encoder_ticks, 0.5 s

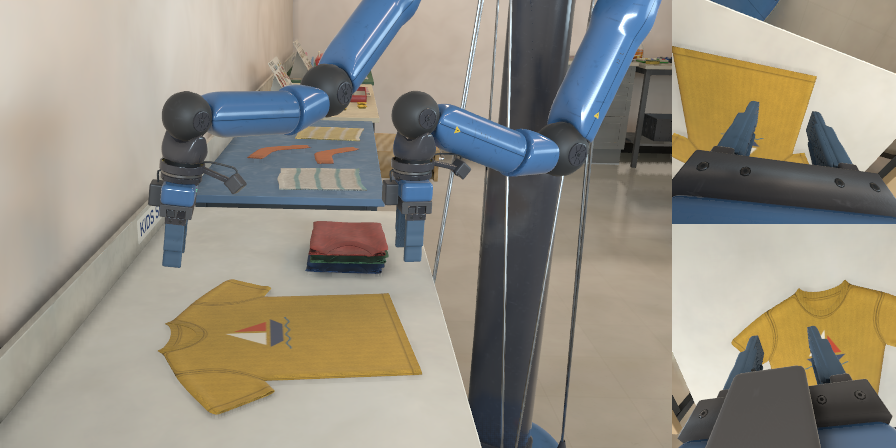R joints 12 42 53 -6 -89 42, 674 -365 202, 8 -12 -99, -81 -58 0, 56. L joints -35 18 93 0 -111 -19, 451 -49 202, 0 0 -100, 81 58 0, 58. Torso joints 816. Base. Camera 1481 371 605, -83 -45 -31, -48 88 2
2185,2524,2650,1984,1035,2530,56,1645,2249,3111,2051,785,1831,58,816,0,0,2048

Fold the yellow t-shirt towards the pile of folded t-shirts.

2185,2522,2653,1985,1036,2531,56,1645,2249,3111,2050,784,1831,55,816,0,0,2048
